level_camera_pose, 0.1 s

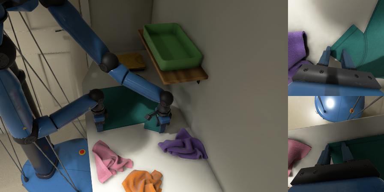R -172 943 718, 0 100 0, -29 0 96, 36. L 154 942 726, 1 100 0, -30 0 96, 36. Base. Camera 1759, 5 70 72, 100 -7 0
R457736430500600500471500596036 L539736431501600500470500596036 B500500500

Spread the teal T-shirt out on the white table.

R457737429
